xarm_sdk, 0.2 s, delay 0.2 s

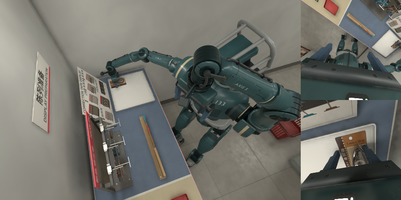R 309 -724 19, -1 0 -100, -36 -93 1, 72. L 351 28 623, 0 0 -100, 0 -100 0, 110. Base. Camera 639 166 1106, -34 -43 -84, -77 64 -1
right.set_servo_cartesian([308.7, -723.8, 19.3, 179.6, 0.4, -21.1])
right.set_gripper_position(559)
left.set_servo_cartesian([351.0, 28.3, 622.8, 179.9, 0.0, 0.0])
left.set_gripper_position(850)
base.move(0.0, 0.0, 0.0)

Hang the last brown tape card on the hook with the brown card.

right.set_servo_cartesian([278.7, -729.4, 19.2, 179.6, 0.4, -20.6])
left.set_servo_cartesian([351.0, 28.3, 622.9, 179.9, 0.0, 0.0])
base.move(-0.1, 0.0, 0.0)
